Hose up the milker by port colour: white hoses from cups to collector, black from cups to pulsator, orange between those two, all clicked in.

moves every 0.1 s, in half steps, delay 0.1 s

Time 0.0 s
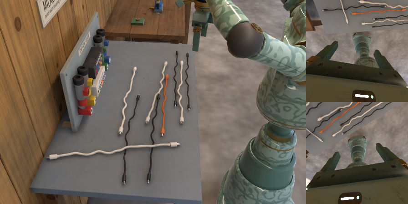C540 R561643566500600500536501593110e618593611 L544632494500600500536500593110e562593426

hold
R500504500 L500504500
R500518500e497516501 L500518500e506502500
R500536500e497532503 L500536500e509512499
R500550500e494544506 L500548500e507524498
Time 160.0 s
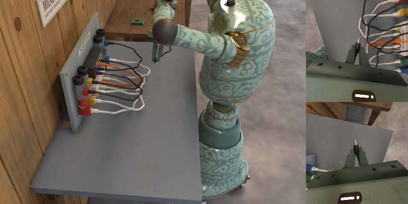C540 R513687667485593532590500543014e565641707 L500688553481593470417500555014e513623498

R421506439497444501500 L415508530502556501500
R420504435497444501500 L415504536501556503500
R418502428499444502500 L417502543501556503500
R417500424499444502500 L420502548502556501500
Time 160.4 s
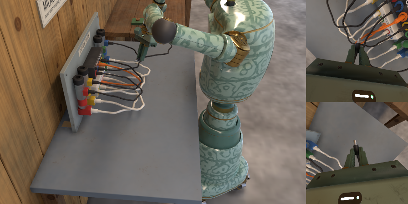C540 R496688654473593523566500575014e552640700 L482689560470593480446500584014e512624501

R417502417499446502500 L423502551502556501500e487526521
R414504412499446502500 L426504556502556501500e487526527
R413508410499444502500 L428510561502556501500e487528536
R415512410497446501500 L432514563502554501500
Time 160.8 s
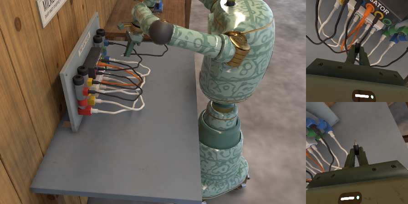C540 R478690636466593511531500595014e538640689 L466691571466594494483501599014e509628507

R425514424497456501500 L440522557503544503500
R438514443499468502500 L451530543503532503500
R456512467499482502500 L462536526502518501500
R468510488499492502500 L473536512502508501500
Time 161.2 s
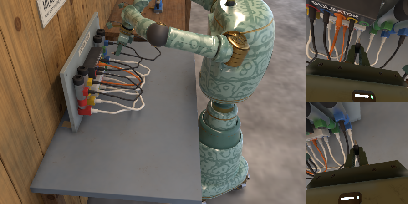C540 R465693624465594503508500600014e530642680 L456696580464593502507500600014e508634513

R480506498 L483530507
R489504501 L489518503
L496508501
hold
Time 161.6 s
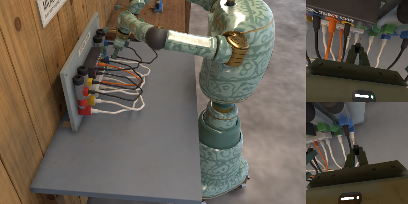C540 R461694623464593502507501600014e528644677 L452702581464593504508499600014e507639516

hold
R500498500
hold
hold
hold
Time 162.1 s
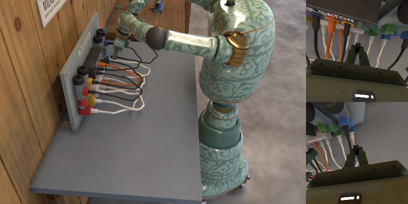C540 R461694623464593502507501600014e528644677 L452702581464593504508499600014e507639516

hold
L502498501
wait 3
L496498501
L489498501
L481500500
L475500500
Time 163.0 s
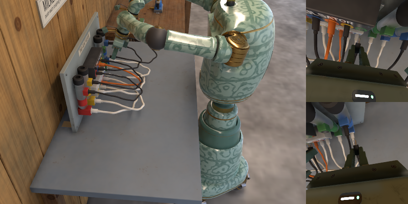C540 R461694623464593502507501600014e528644677 L450702581464593504508499600014e507640518

L477500501
L481498500
L483498501
L485498502
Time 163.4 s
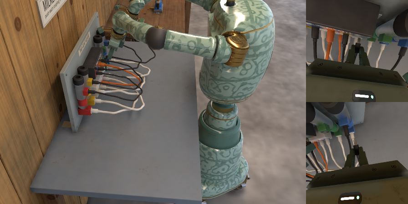C540 R461694623464593502507501600014e528644677 L445702581464593504508499600014e507641521

L489498501
L492498500
L492498500
hold
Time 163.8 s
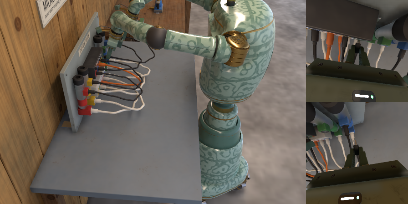C540 R461694623464593502507501600014e528644677 L444702581465594504508499600014e507642522

R500500500
hold
L494498500
L487498500
L481498500501500504500
L472498502
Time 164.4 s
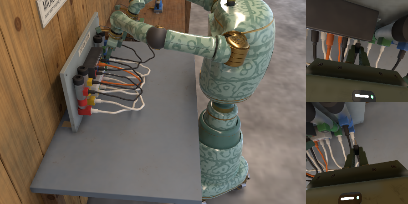C540 R461694623464593502507500600014e528644677 L443702581465594504508499600014e507642523

L464498501500500506500
L460500502
L462500501
L471498499
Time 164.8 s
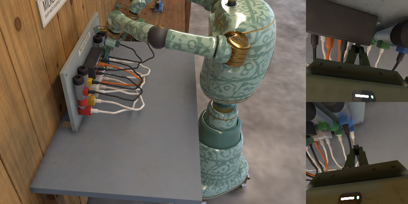C540 R462693623463593502507500600014e528644677 L442702582466594503507499600014e507644527

L479498500
L490498499500502506500
L499498497501502504500
L501498498
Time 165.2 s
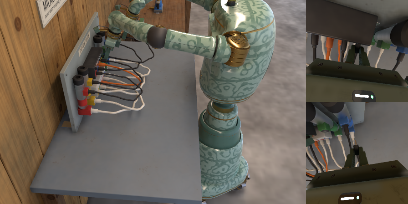C540 R462694623464593502507501600014e528644677 L442702582466594503508500600014e507643525

hold
hold
L502496501500500500510
hold
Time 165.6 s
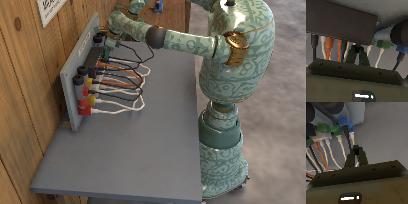C540 R461694624464593502507501600014e528644677 L442702582465593504509499600017e507642524

L504496499
L506494500
L509484499
L514474496
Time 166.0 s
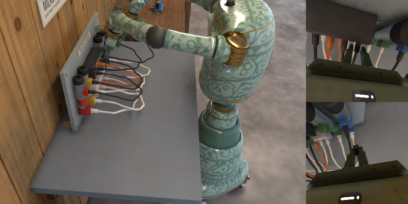C540 R461694623464593502507501600014e528644677 L442701581465594504508499600024e507641523

R499500491 L523460488
R496500480 L527452475
R489502457 L526464451
R482504438 L522480429500500500500
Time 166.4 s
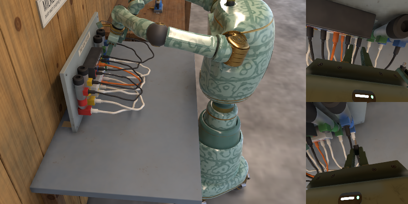C540 R460694621464593502507501600014e525644673 L447693578464593504509499600024e508634514

R479506426 L519490418
R479506426 L519492414
R479510433 L518492422e514498421
R478514445 L514494435
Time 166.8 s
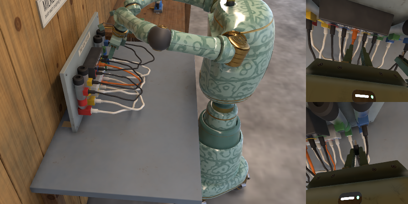C540 R455696606464593502507500600014e519645660 L451690561464593504508499600024e510632496

R479518466 L508496461
R483520488 L503498484
R491512501
hold
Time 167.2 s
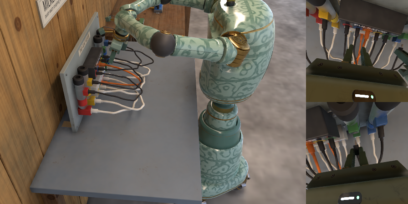C540 R451700599464593502507500600014e517647654 L452690554464593504509499600024e512632491

hold
hold
R500500500
R497502501
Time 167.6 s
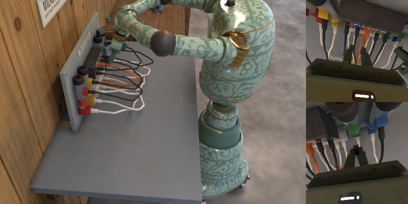C540 R451700600464593502507500600014e517647654 L452690554465593504508499600024e512632492

R494502500
R489502501
R487500502
R487500502
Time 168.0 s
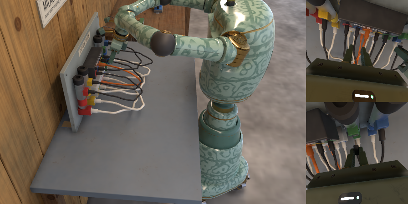C540 R449701600464593502507500600014e517648653 L452690554465593504508499600024e512632492

R485500500
R485500500
R489498501
R489498501
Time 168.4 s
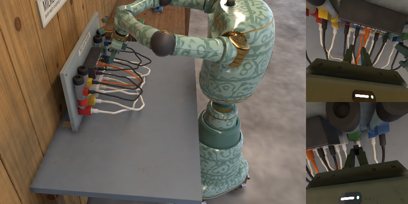C540 R446701601464593502507500600014e516648651 L452690554464593504508499600024e511632492

hold
R496498499
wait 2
R490498499
R484498499
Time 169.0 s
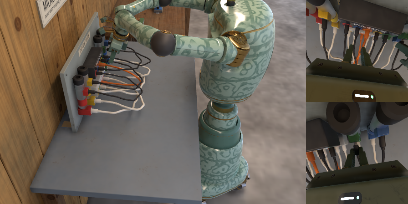C540 R445701601465594502507500600014e516648650 L452690554464593504508499600024e512632492

R475498500501500504500
R468500501500498508500
R464500501
R468500501
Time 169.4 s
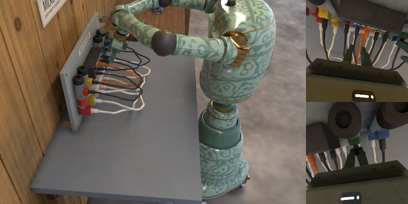C540 R443701601465594502507501600014e516648647 L453689554464593504508499600024e512632492

R475498500
R483498501500500506500
R494498500501500504500e503506511
R503498499499498502500
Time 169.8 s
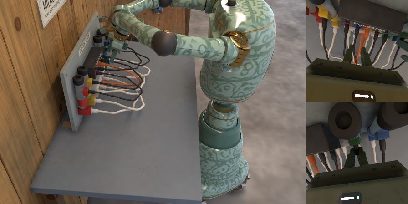C540 R443701601465594502507500600014e516649648 L453689554464593504508499600024e512632492

R503498497
R503498497
hold
hold
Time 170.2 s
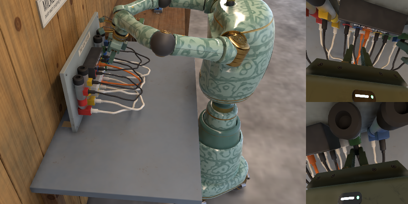C540 R443701601464593502507501600014e516649649 L452690554465593504508499600024e511632492

R505496497500500500510
hold
R507496498
R506494500
R508484500
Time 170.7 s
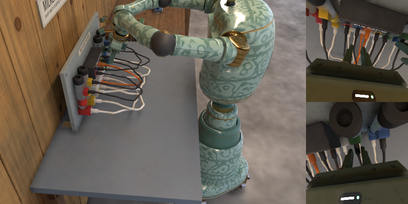C540 R444701600464593502507500600024e516649649 L452690554465593504508499600024e512632492

R516470501 L503500499
R534456504 L511498493
R552450514 L521496486
R575456530 L540494473
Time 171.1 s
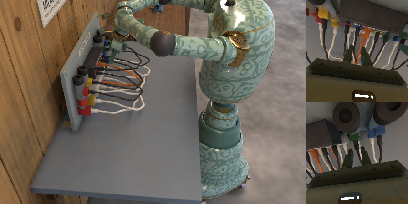C540 R449694601464593502507501600024e518643655 L453690553465593504509499600024e512631489

R595468545500502500508 L556492461500498500508
R606480556501506498500 L568492450499494497500
R608486563500512494519 L574496444499488496516
R604494568499520489500e547496578 L580500439500480492500
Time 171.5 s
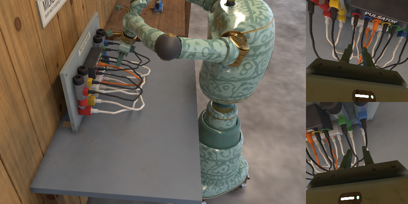C540 R469688611464593503509501600046e526638674 L465688544465594503506499600046e519629477

R605500573498528487519 L586504433500472487519
R602504576498534487500 L589504431500466485500
R603506579497538484520 L592506428500462485520
R603506579495540484500 L592506428503460484500
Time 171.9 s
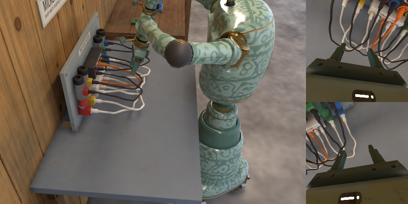C540 R491688626472596507530501595082e538639689 L483689530472596497485499599082e528629464

R603506579494540486517 L592508428503460484517
R599506573496538486500 L588506433503462484500
R588506566495534488506 L582506440504466487506
R566504550495526490500 L561504454503474490500
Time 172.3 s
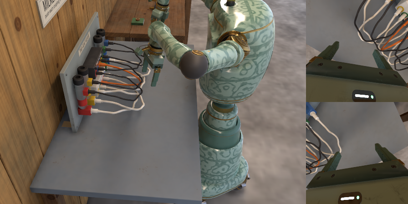C540 R512689642484598509555501584110e555641702 L502690516483598494458499591110e541633451

R544502533496516492500 L539502470502484492500
R522502517499508496500 L517500486499492496500
L506500495
hold
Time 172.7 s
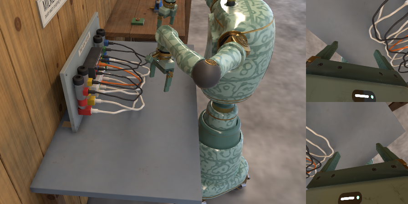C540 R520690648488599508563501577110e562643706 L509691510488599494449499586110e545635448

hold
hold
hold
hold
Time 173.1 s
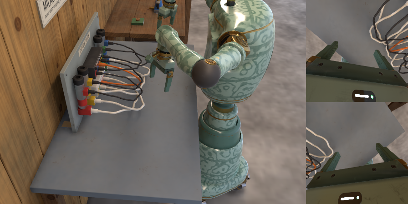C540 R520690648489599508563501577110e561643705 L509691510488599493449500586110e545635448

hold
hold
hold
hold
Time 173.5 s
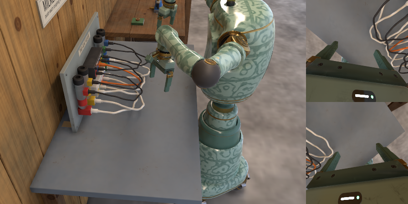C540 R520690648489599508563501577110e561643705 L509691510488599493449500586110e545635448

done
